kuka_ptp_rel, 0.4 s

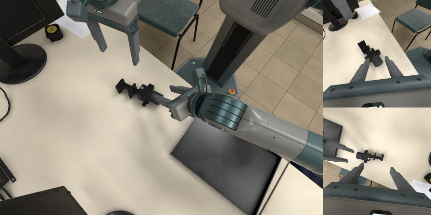R joints 107 36 -93 102 -76 94 -133, 594 -177 253, 1 -1 -100, 32 -95 1, 100. L joints 80 36 -85 109 -78 53 -37, 548 -21 129, -7 -68 -73, -98 19 -7, 60. Torso joints 593. Camera 750 116 633, -28 -20 -94, -67 74 4

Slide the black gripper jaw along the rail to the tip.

R: PTP_REL {A1 0.00, A2 -0.02, A3 0.00, A4 -0.06, A5 0.01, A6 0.02, A7 -0.03}
L: PTP_REL {A1 -0.72, A2 2.33, A3 -3.98, A4 10.28, A5 -24.87, A6 -5.35, A7 30.99}
L: GRIP(79.5)
